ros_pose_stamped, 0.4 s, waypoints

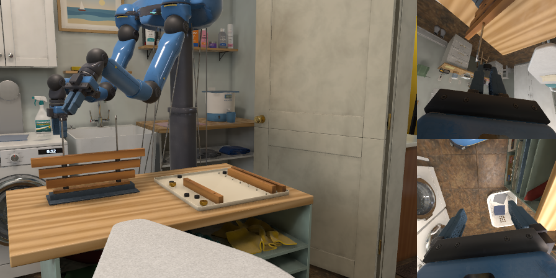R 562 -19 1002, 0 0 -100, 7 100 0, 94. L 698 443 1145, 61 27 -75, -40 91 0, 16. Base. Camera 1192 1666 1245, -66 -73 -16, -74 67 0
right_pose: {position: {x: 0.5617, y: -0.0187, z: 1.0020}, orientation: {x: -0.035, y: -0.999, z: 0.000, w: 0.001}}
right_gripper: {position: 0.0940}
left_pose: {position: {x: 0.6981, y: 0.4431, z: 1.1451}, orientation: {x: -0.193, y: 0.915, z: 0.073, w: 0.347}}
left_gripper: {position: 0.0164}
base: {forward: 0.0000, left: 0.0000, turn_left: 0.000}

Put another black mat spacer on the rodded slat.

right_pose: {position: {x: 0.5616, y: -0.0187, z: 1.0020}, orientation: {x: -0.035, y: -0.999, z: 0.000, w: 0.001}}
left_pose: {position: {x: 0.7212, y: 0.4252, z: 1.1452}, orientation: {x: -0.212, y: 0.909, z: 0.082, w: 0.350}}
left_gripper: {position: 0.0002}
base: {forward: -0.0001, left: 0.0000, turn_left: 0.000}
